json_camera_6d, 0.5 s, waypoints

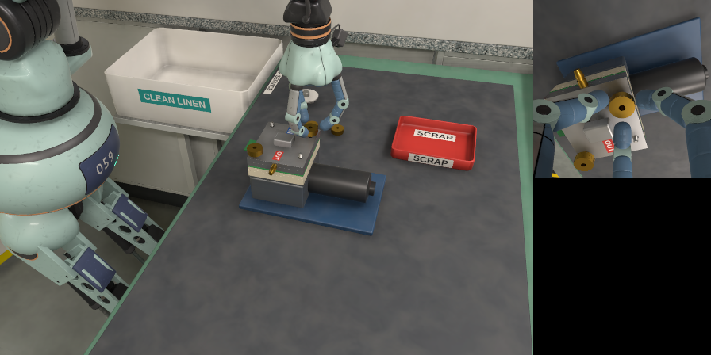R 74 -93 800, 6 75 65, 41 58 -71, 30, tips 0 -23 146, 20 11 146, -20 12 146. Base. Camera 603, -6 -75 -66
{"arm": {"position": [0.074, -0.093, 0.800], "rotation": [0.911, -0.310, 0.273, 0.409, 0.579, -0.706], "gripper": 0.030, "thumb": [0.000, -0.023, 0.146], "index": [0.020, 0.011, 0.146], "middle": [-0.020, 0.012, 0.146]}, "base": [0.000, 0.000, 0.000]}

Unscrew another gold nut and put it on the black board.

{"arm": {"position": [0.074, -0.088, 0.804], "rotation": [0.780, 0.372, -0.504, -0.623, 0.542, -0.565], "gripper": 0.030, "thumb": [0.000, -0.023, 0.146], "index": [0.020, 0.011, 0.146], "middle": [-0.020, 0.012, 0.146]}, "base": [0.000, 0.000, 0.000]}
